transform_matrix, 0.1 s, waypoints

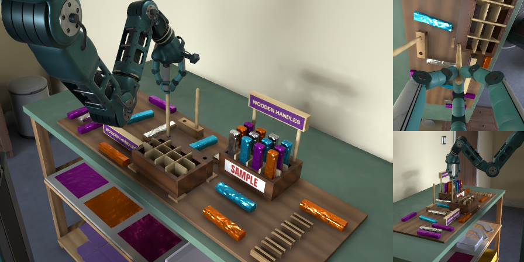R 364 345 254, -1 2 -100, -98 -18 1, 6, tips 0 -10 152, 9 5 152, -12 7 152. Base. Camera 141 -757 834, 23 81 -55, 97 -26 2
matrix: 0.178 -0.984 -0.014 0.364 -0.984 -0.179 0.022 0.345 -0.024 0.010 -1.000 0.254; gripper: 0.006; thumb: 0.000 -0.010 0.152; index: 0.009 0.005 0.152; middle: -0.012 0.007 0.152
base: 0.000 0.000 0.000

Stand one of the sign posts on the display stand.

matrix: 0.178 -0.984 -0.014 0.364 -0.984 -0.179 0.023 0.345 -0.025 0.010 -1.000 0.243; gripper: 0.000; thumb: 0.000 0.002 0.146; index: -0.006 -0.002 0.143; middle: 0.005 -0.003 0.141
base: 0.001 0.000 -0.001
